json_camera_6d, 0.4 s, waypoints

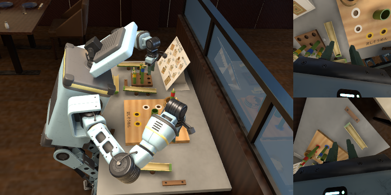R 134 186 1150, 6 67 74, -52 66 -55, 26. L 30 -180 1661, -5 77 63, -43 56 -71, 45. Base. Camera 1193, 5 -77 -64
{"right": {"position": [0.134, 0.186, 1.150], "rotation": [0.853, 0.348, -0.388, -0.518, 0.657, -0.548], "gripper": 0.026}, "left": {"position": [0.030, -0.180, 1.661], "rotation": [0.903, 0.304, -0.303, -0.426, 0.556, -0.714], "gripper": 0.045}, "base": [0.000, 0.000, 0.000]}

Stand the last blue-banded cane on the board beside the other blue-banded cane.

{"right": {"position": [0.134, 0.186, 1.150], "rotation": [0.853, 0.348, -0.389, -0.518, 0.656, -0.549], "gripper": 0.026}, "left": {"position": [-0.012, -0.266, 1.778], "rotation": [0.903, 0.307, -0.300, -0.426, 0.557, -0.713], "gripper": 0.045}, "base": [0.000, 0.000, 0.000]}
